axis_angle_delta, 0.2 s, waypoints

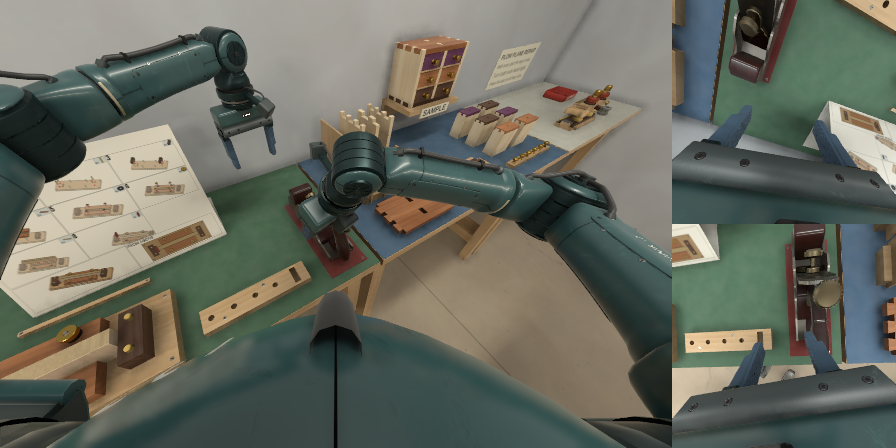R 408 31 163, 33 28 -90, 65 -76 0, 56. L 597 199 205, 0 1 -100, -65 76 1, 86. Base. Head 0 49. Camera 108 -1 509, 66 0 -75, 0 -100 0

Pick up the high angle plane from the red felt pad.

right position: 0.0 0.1 0.0; rotation: -0.98 -0.20 -0.07 0.1
left position: 0.0 0.1 0.0; rotation: -0.58 -0.80 0.17 0.2
base: 0.1 0.1 -5.2
